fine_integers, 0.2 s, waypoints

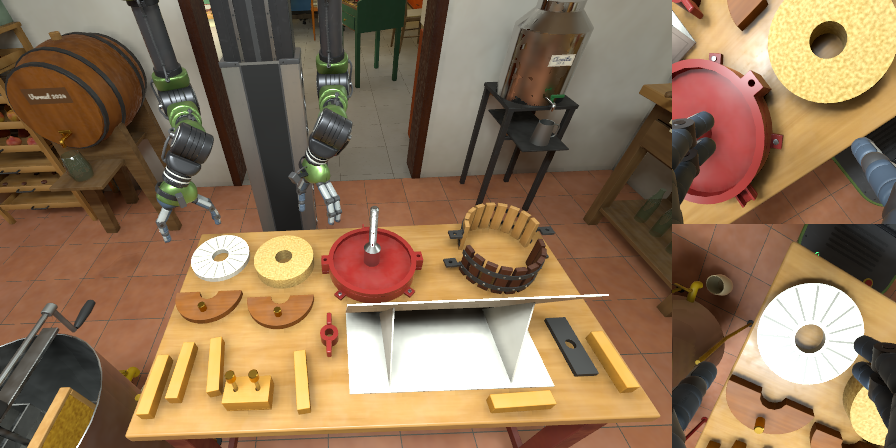R 387 -169 135, -1 -2 -100, -53 85 -1, 112, tips 0 -65 146, 12 64 147, -12 64 147. L 353 161 135, 33 -1 -94, -68 -69 -24, 112, tips 0 65 146, 12 -64 147, -12 -64 147. Base. Camera 1039 206 730, -73 0 -68, 4 100 -3
38681,-16939,13461,8648,-30030,233,11173,0,-6487,14560,1152,6395,14677,-1151,6396,14677,35339,16135,13511,-27403,11656,-4754,11192,0,6516,14567,1151,-6386,14669,-1152,-6386,14669,0,0,0

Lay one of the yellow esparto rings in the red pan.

38732,-13866,12904,10590,-29396,177,11167,0,-6514,14553,1152,6355,14653,-1151,6356,14653,37232,15662,13003,-29988,7226,-2457,11209,0,6540,14561,1152,-6392,14706,-1152,-6391,14706,-3,4,0
